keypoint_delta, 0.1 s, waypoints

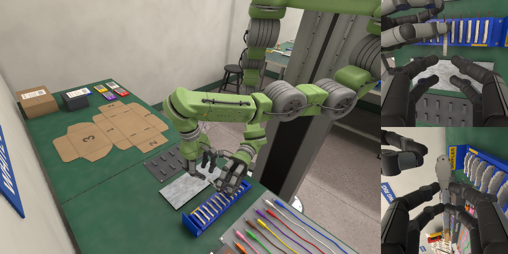R 122 539 410, -55 20 -81, 16 98 14, 10, tips 19 -13 146, 18 13 146, -18 5 143, -18 -6 143. L 53 511 462, 29 96 -2, -73 20 -65, 18, tips 19 17 146, 18 -17 147, -18 -17 147, -18 17 146. Base. Camera 636, 1 59 81, 100 -2 0

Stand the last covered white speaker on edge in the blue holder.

R502499499499511502497492499t500511495i500484493m500491496r500508496 L501501499499499500499500500t500499500i500500500m500500500r500500500 B500500500
